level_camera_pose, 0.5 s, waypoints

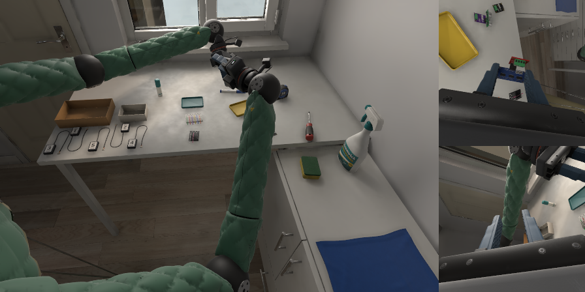R 3 389 723, -59 6 81, 43 87 25, 36. L 43 555 873, 31 75 -58, -33 -48 -81, 44. Camera 746, 0 74 68, 100 -1 0
R501597431441506581543587525036 L511639468531575442467452419044

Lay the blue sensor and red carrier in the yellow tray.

L529667483529595491474499403034
